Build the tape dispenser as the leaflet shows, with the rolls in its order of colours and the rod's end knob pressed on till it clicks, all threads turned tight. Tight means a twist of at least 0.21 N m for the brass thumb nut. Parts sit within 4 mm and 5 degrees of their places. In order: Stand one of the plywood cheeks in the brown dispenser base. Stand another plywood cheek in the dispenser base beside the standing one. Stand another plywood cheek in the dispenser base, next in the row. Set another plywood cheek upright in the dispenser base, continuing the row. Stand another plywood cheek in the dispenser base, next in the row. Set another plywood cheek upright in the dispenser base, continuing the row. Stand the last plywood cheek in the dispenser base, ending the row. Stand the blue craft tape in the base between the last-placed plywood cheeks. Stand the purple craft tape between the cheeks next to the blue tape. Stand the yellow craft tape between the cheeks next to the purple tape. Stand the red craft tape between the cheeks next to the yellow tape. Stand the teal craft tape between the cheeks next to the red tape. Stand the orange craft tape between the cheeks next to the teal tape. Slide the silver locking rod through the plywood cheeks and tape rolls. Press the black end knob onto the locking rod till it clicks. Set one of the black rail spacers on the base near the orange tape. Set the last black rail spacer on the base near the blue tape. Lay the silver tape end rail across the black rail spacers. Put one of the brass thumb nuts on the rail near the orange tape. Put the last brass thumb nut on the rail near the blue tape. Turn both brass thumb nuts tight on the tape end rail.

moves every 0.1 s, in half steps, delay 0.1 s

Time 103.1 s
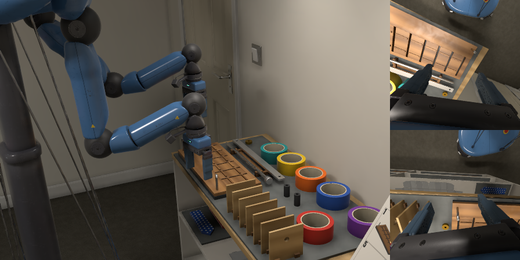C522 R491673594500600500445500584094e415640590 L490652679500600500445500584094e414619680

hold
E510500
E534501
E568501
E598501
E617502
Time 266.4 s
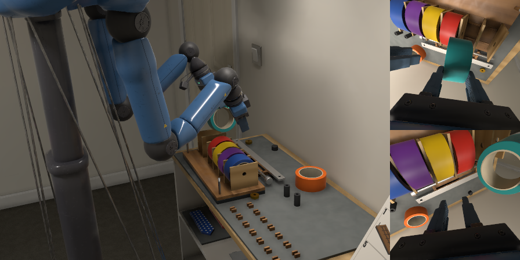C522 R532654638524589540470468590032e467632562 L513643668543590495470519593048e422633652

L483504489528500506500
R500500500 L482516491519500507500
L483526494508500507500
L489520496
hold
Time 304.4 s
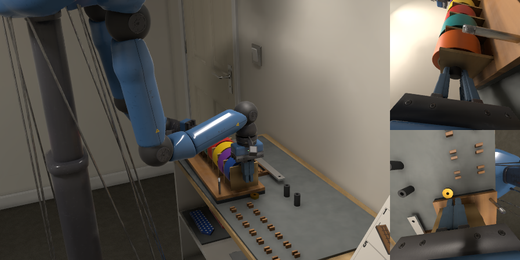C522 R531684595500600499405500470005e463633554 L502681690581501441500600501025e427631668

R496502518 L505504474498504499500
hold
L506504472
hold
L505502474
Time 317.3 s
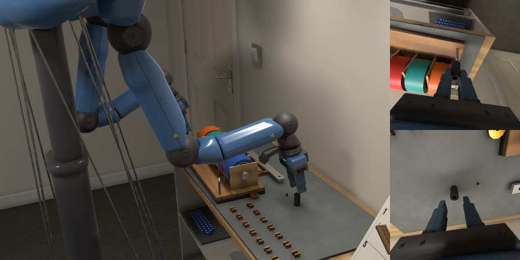C522 R569687582519598506470500595036e481636557 L480670681533594511469500595019e394636637

R498534499
R498538499499498502500
R498534499
R500520500
hold
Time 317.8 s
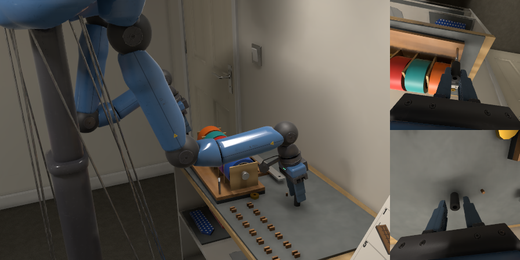C522 R569695582518598506469500595036e481636557 L480670681533594511469500595019e394636637

hold
R498498499500500500464
hold
hold
hold
hold
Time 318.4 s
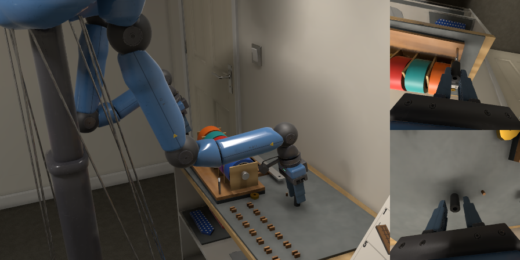C522 R569695582518598506469500595023e481636557 L480670681533594511469500595019e394636637

hold
R500496500
R500474500
R497452501
R477448504
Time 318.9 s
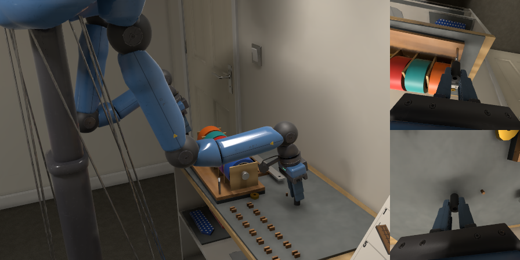C522 R569691582519598506469500595019e481636557 L480670681533594511469500595019e394636637

R452454510
R426462516
R410466519
R403470520500500500500
R401472521
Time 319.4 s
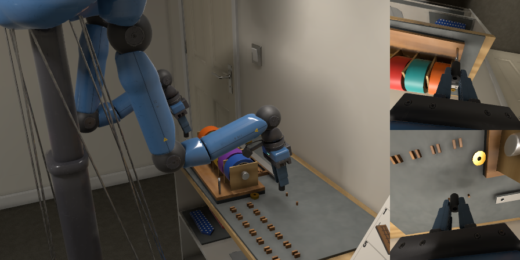C522 R552680585519598506469500595019e466640554 L480670682533594511469500595019e394636637

R401474521
R401474520
R401474520
R401474521
R405474521
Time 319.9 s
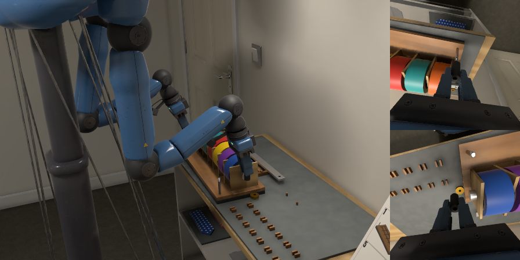C522 R528673590519598506469500595019e452640547 L480670682533594511469500595019e394636637

R412478519
R438496514
R465512509
R486512503
hold
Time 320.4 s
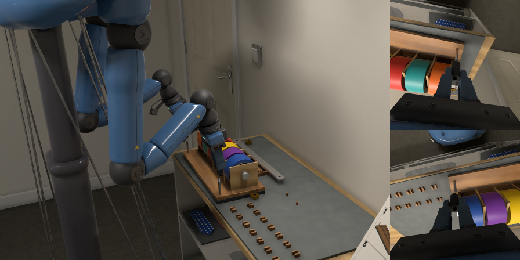C522 R508670595519598506469500595019e444639538 L480670681533594511469500595019e394636637

hold
hold
hold
R497504501 L499504502
R497508501 L501508503
R498510499 L502510501503500499500
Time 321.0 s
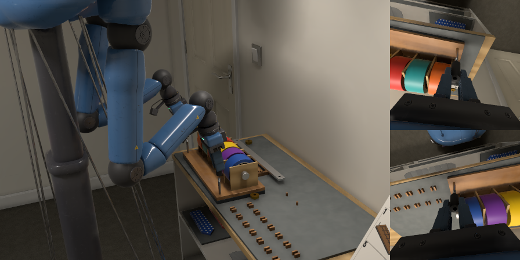C522 R508671595519598506469500595019e443639537 L480671682533594510469500595019e394636637

R500510500 L500512500
R500512500 L498512499
R498512499 L500510500
R498510499 L500510500
R500510500 L500510500
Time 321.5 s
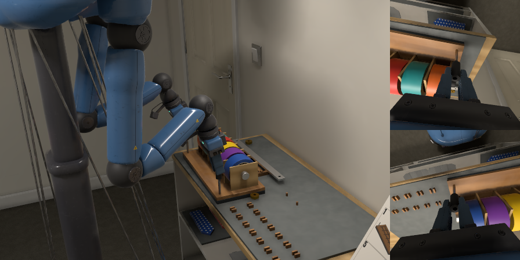C522 R508674595519598506469500595019e443639537 L480674682533594512469499595019e393636636

R500512500 L500510500
R500512500 L498510499
R500510500 L498510499
R500510500 L500510500
R500512500 L500512500
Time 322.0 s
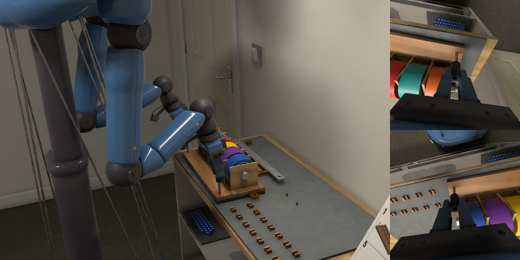C522 R508677595519598506469500595019e442638536 L480676682534593512469499595019e393635636

R502500501 L502500501
R500500500 L500500500
hold
hold
hold
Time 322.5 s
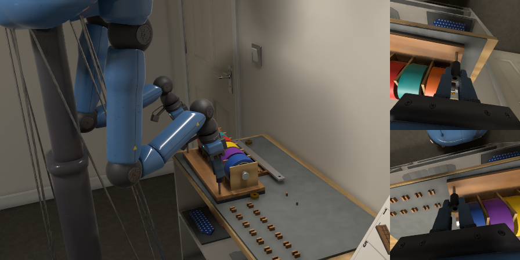C522 R508677595519598506469500595019e442639536 L481677682533594511469499595019e393636636

hold
R500500500 L500502500
R500502500
R499502502 L501504503
hold
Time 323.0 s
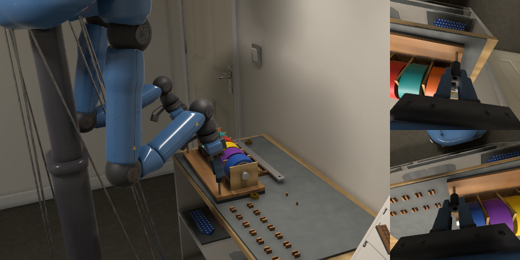C522 R508677595519598506469500595019e442639536 L480676682533594512469499595019e393635636

L499502502
R498500499 L498498499
hold
R499500497 L501500498
R501500498
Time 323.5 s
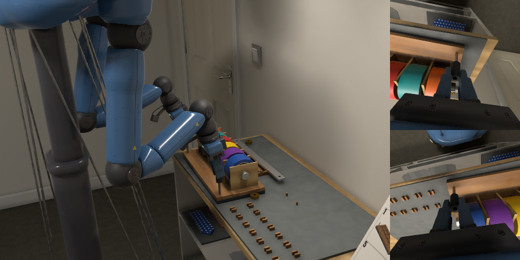C522 R508677595519598506469500595019e442639536 L481677682533594512469499595019e393635636

R502498501 L502500501
L501500503
R499500502 L499500502
R497500501 L497498501
hold
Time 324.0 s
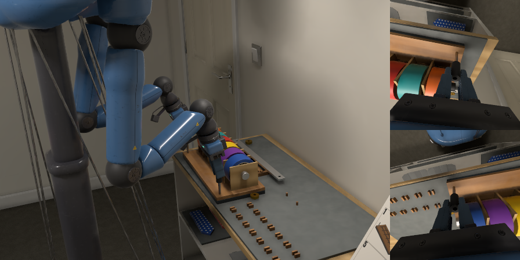C522 R508677595519598506469500595019e442639536 L481677682533594511469499595019e393636636

R496500499 L498500499
R499500497 L499500497
L501500498
R501500498
R502500501 L502500501
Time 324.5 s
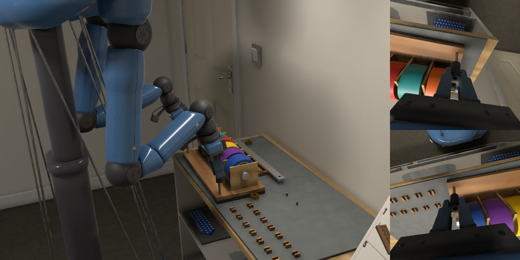C522 R508677595519598506469500595019e442639536 L481677682533594512469499595019e393635636

R501500503 L501500503
R499500502 L499502502
R498502499
L498502499
hold
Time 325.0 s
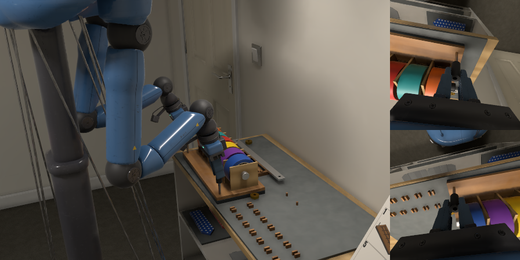C522 R508677595519598506469500595019e442639536 L481677682533594512469499595019e393635636

hold
L500500500
R500504500 L500504500
R500524500 L500524500
R498544499 L500544500
R498548499 L500548500
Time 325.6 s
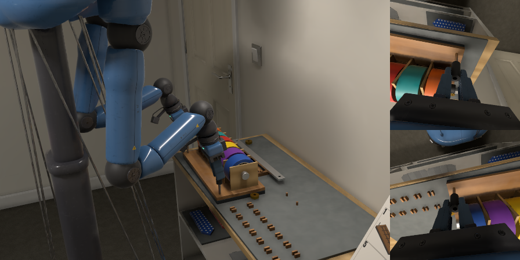C522 R508681595519598506469500595019e441638535 L481681682533594511469499595019e392635636

R498542499 L500540500
R498524499 L498522499
R497508501 L498506499
hold
hold
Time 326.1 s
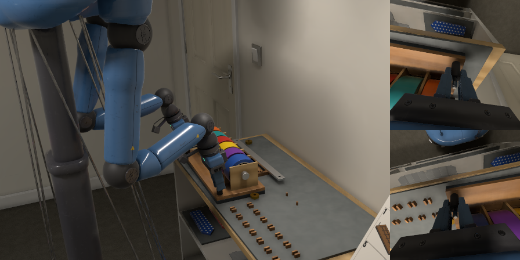C522 R508688595519598506469500595019e441638534 L481688682533594512469499595019e392635635

R498498499502500501510 L500500500500500500510
hold
hold
hold
R500494500 L500494500
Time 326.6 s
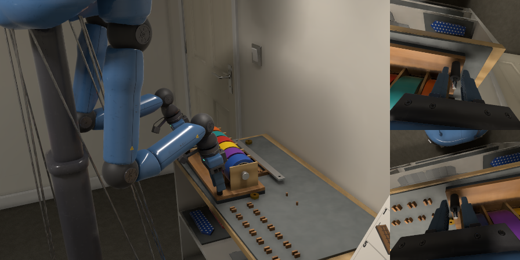C522 R507688595519598507469499595029e440638534 L480688682533594512469499595029e392635635

R502472501 L500472500
R501444503 L502444501
R505418504501496498500 L506418502500504500500
R512402509501490496500 L509404503499510502500
R522398516503482492500 L519400507501516504500
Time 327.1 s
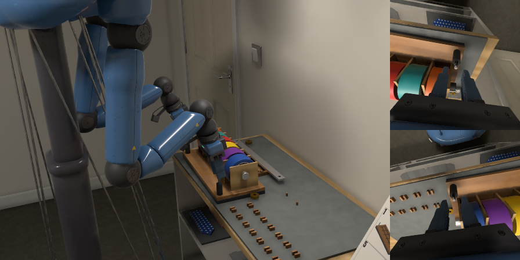C522 R508674595520598508467499594029e442638536 L481674682533594511471499596029e393636636

R532404524506474489500 L531406509504522506500
R538428529503470491500 L540428512506530506500
R543454533499466491513 L544452514506534506513
R543478533496464494500 L544476514508534507500
R542492532493464495500 L545490512508534507500
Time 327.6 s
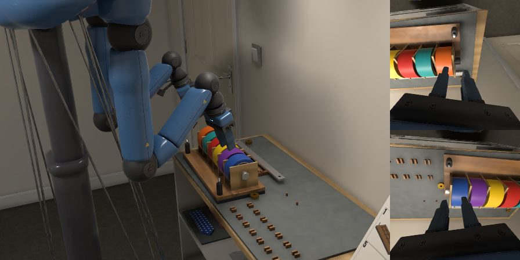C522 R518655603524596516442501582029e452640546 L491655685531595507496494600029e411640646

R540496530494464494500 L545496512509536505500
R540498530494464494500 L544498514509536505500
R540500530493464495500 L544500514509534505500
R540500530493464495500 L544500514509534505500
R540500530493464495500 L544500514509534505500
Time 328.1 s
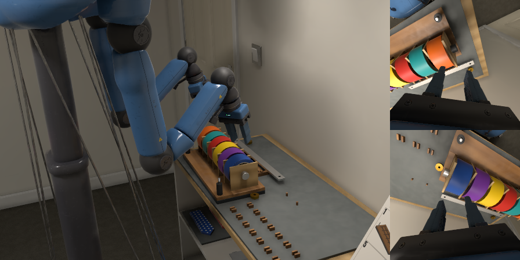C522 R530654612523596518416510554042e465640557 L504654689527596505533486593042e428640655

R540500530492464497500 L543500516509534505500
R538500529490464498500 L542500513509534505500
R538500529490464498500 L542500513509534503500
R538498529489464500500 L544498514509534503500
R538498529489464500500 L544498514509534505500
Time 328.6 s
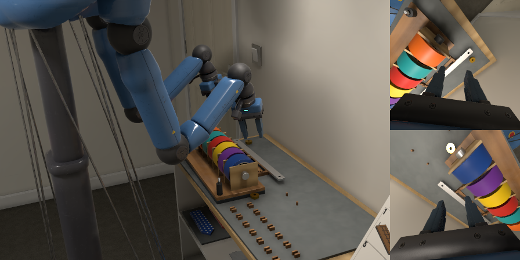C522 R540654619518597517404514525042e474637565 L515654692524597505560481578042e437638659

R538500529489466500500 L544500514509534505500
R537504526489466500500 L543506516509534505500
R537516526489464500500 L541520515505534508500
R537534526489466502500 L538538512504534512500
R532562522489470507500 L533566510502528513500
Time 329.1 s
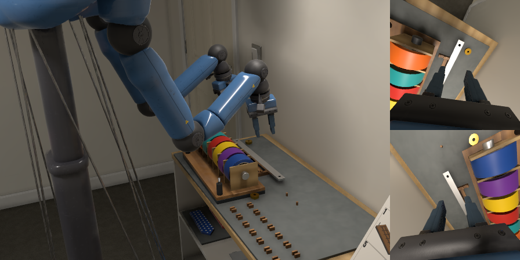C522 R551657627512599511401513490042e485632574 L527658696518598505583482553042e449634664

R525586518488474509500 L525590507498522516500
R521600514488480509500 L518600504498518518500
R515602512490484509500 L513598505498514516500
R510582508493488508500 L507576505498510512500
R505556504494492504500 L504552501499506508500
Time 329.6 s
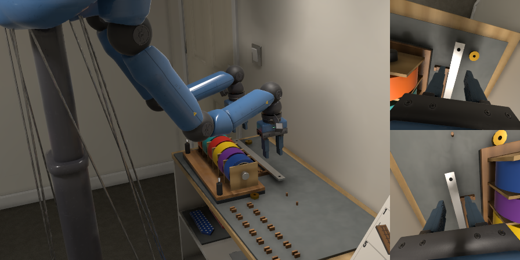C522 R557683631501600501406501467042e494626581 L533684698502600500593498536042e458630667

R502528501 L502526501501504504500
hold
R498500499
R498500499500500500500
hold
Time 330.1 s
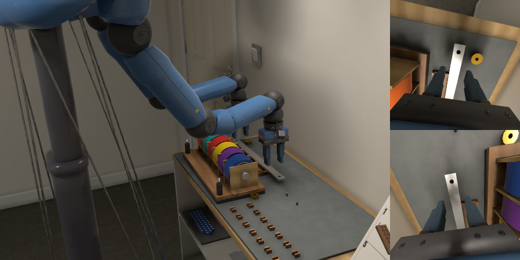C522 R557687631500600500406500466042e495625581 L533687698500600501594500534042e459629667

L500500500
hold
L500500500
R500498500
hold
R502500501
hold
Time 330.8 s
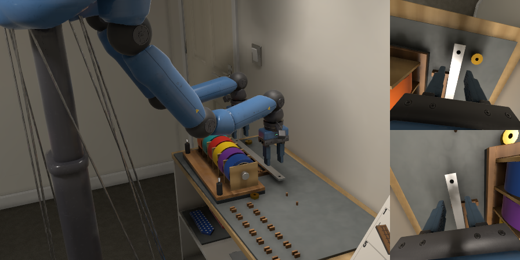C522 R557687632500600500406500466042e495624582 L533687698500600501594500534042e459629667

R500500500
R498512499 L503512499
R498534499 L503534499
R501548498 L501548498
R503550499 L500552500
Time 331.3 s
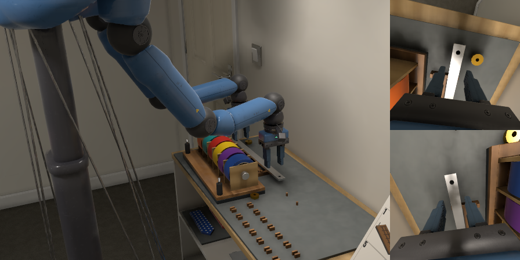C522 R557690632500600500406500466042e495624582 L534691698500600501594500534042e460629668

R501538498 L502538501
R500518500 L500518500
R500502500
hold
R498498499500502500460 L500498500498500499460
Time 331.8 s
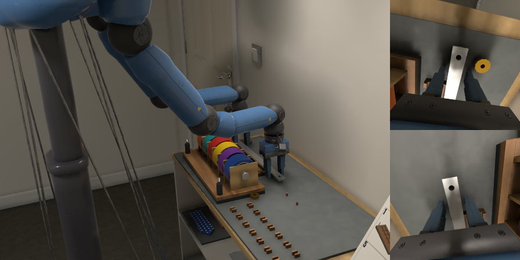C522 R558699632500600500406500466042e497623583 L534699698500600501594500534042e460628668

R500498500500502500460 L500498500498500499460
R500500500500500500460 L500498500500500500460
R500500500
R500500500500500500474 L500500500500500500474
hold
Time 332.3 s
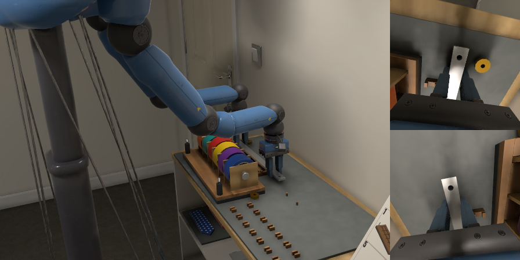C522 R558698631500600500406500466026e497623583 L534699698500600500594500534026e460628668

R498484499 L501484498
R498456499 L499456497
R494426494501500496500 L495426492501500496500
R483406483503502491500 L489408483503502491500
R470398472505504485500 L479400475505504485500
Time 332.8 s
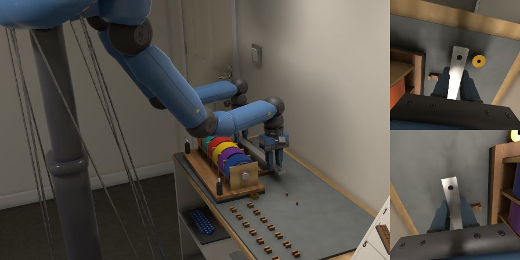C522 R558690631501600500406501466025e494625581 L534690698501600500594498534025e458630667

R460400469506502483500 L469400469506504483500
R445416463505502485500 L452416463505502485500
R428438457505502485500 L432440458505502485500
R413462453505500485500 L416464455505502487500
R404482453505500487500 L406482453505500487500
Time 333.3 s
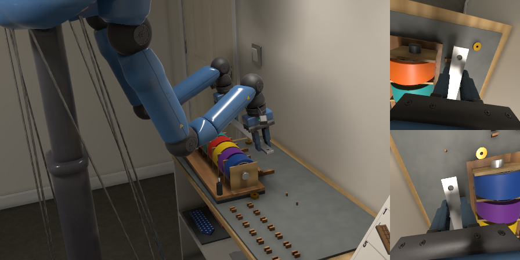C522 R545667622517598505406517469025e478635569 L523667689517598505594482531025e443637660

R400494453504500489500 L401494451504500489500
R400500453503500491500 L400500453503500492500
R401504458500500500500 L401506456500500500500
R401510462495498513500 L400512459495500513500
R415526471492498523500 L414526469492500523500
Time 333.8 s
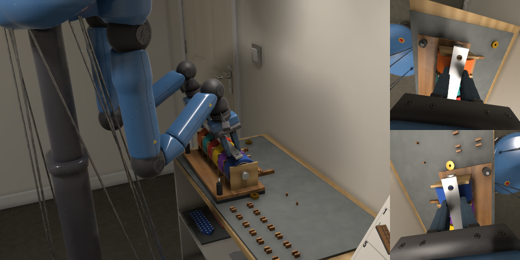C522 R515665608524597508408525470025e453640547 L494665676524597508592475530025e409640647

R441548481492500529500 L441548481489500530500
R467558490492500529500 L468558488490500528500
R490552498492498523500 L489552496492500523500
R498536499495500515500 L498536499495500515500
R500514500498500506500
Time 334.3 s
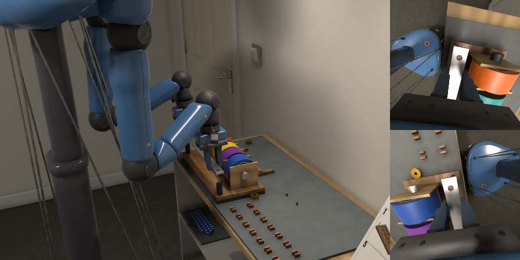C522 R504676604503600501405503469025e452640546 L482676672503600501595497531025e408640647

L498502499
R498498499
hold
R500502500 L500502500
R502506501 L502506501
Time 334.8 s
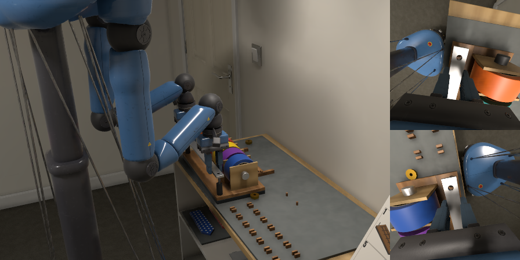C522 R504678604500600500405500469025e453640547 L482678672500600500595500531025e409640647

R502510501 L502510501
R500510500 L500510500
R498510499 L500510500
R498510499 L500510500
R500510500 L498510499
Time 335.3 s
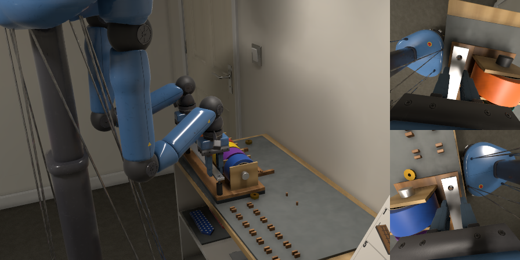C522 R504681604500600500405500469025e452640546 L482681672500600500595500531025e408640647

R500510500 L498510499
R500510500 L500510500
R500510500 L502510501
R500510500 L500510500
R498508499 L498510499
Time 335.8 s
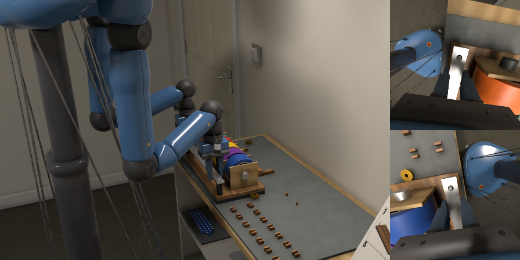C522 R504684604500600500405500469025e452640546 L482684672500600500595500531025e407640647

R498504499
R500502500 L500502500
hold
hold
R500498500500500500510 L500500500500500500510
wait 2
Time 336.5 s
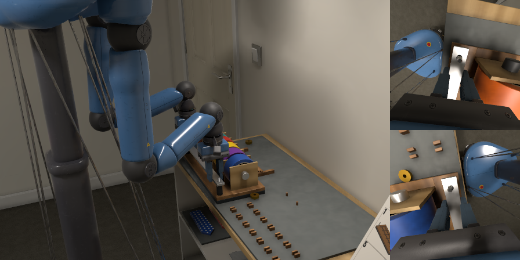C522 R504685604500600500405500469025e452640545 L482686672500600500595500531025e407640647

hold
hold
hold
R500494500 L500490500
R500480500503500499500 L502464501
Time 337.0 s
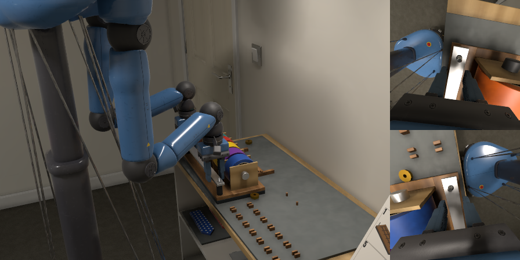C522 R504685604500600500405500469035e452640546 L482685672500600500595500531035e407640647

R500468500 L508438503502496494500
R500466500501500498500 L518424509504490484500
R500472500 L530420517504484476500
R500486500 L540424525504478476500
L549436530501472479505
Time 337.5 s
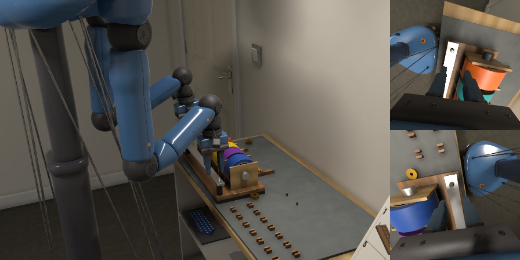C522 R504678604501600501405502469035e452640546 L486669674511599503592489537035e409640647

L554458532498466487500
L557480536494464494500
L557492536492464497500
L555498535492464499500
L555500535491462501500
